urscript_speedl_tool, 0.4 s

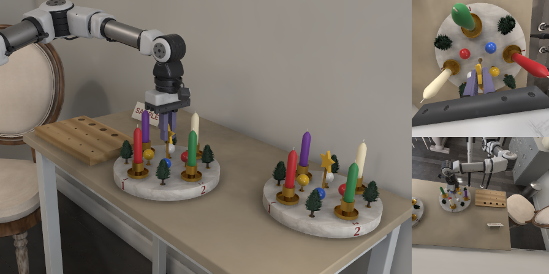R -78 457 1156, 0 100 0, -73 0 -69, 12. Base. Camera 575, 2 37 93, 100 -5 0

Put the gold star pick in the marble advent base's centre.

speedl(in_tool([0.000, 0.000, 0.000, 0.00, 0.00, 0.00]), a=5)
rq_move(191)
set_base([0.000, 0.000, 0.000])
